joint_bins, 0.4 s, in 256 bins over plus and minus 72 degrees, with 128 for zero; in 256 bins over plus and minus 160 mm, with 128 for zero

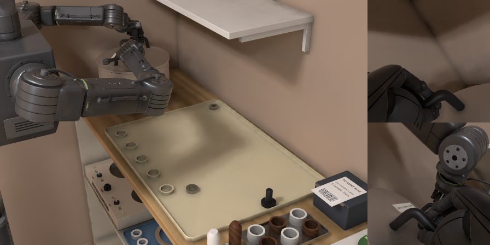R joints 72 -8 -86 79 38 -24 36, 451 330 200, 17 57 -81, 25 77 59, 0, tips 14 36 102, 20 48 105, 5 37 101, -8 36 47, -18 35 43. L joints 74 76 -77 106 32 -74 91, 559 472 198, 29 13 -95, -61 -74 -29, 0, tips 13 -37 102, 20 -42 105, 4 -35 99, -8 -36 47, -19 -35 42. Torso joints 792. Base. Camera -54 -1216 832, 37 79 -49, 90 -44 -3

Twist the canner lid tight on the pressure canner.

127 128 129 129 127 126 129 9 127 122 129 128 134 128 129 136 129 128 128 128 128 128 129 128 128 128 128 128 128 128 0 127 129 129 128 129 129 128 128 128 128 128 128 128 128 128 128 128 128 128
